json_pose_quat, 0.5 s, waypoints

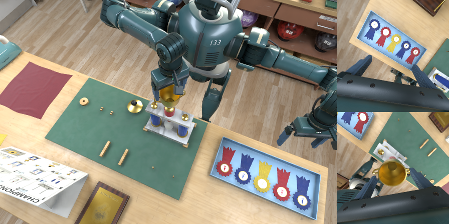R 417 -12 377, 0 -1 -100, 79 -61 1, 90. L 382 462 295, 20 7 -98, 34 -94 1, 110. Base. Camera 771 136 984, -41 -18 -90, -41 91 1
{"right": {"position": [0.417, -0.012, 0.377], "rotation": [0.003, 0.899, 0.439, -0.001], "gripper": 0.090}, "left": {"position": [0.382, 0.462, 0.295], "rotation": [0.015, -0.979, -0.172, -0.105], "gripper": 0.110}, "base": [0.000, 0.000, 0.000]}

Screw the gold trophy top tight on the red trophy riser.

{"right": {"position": [0.417, -0.012, 0.375], "rotation": [0.001, 0.544, 0.839, -0.002]}}
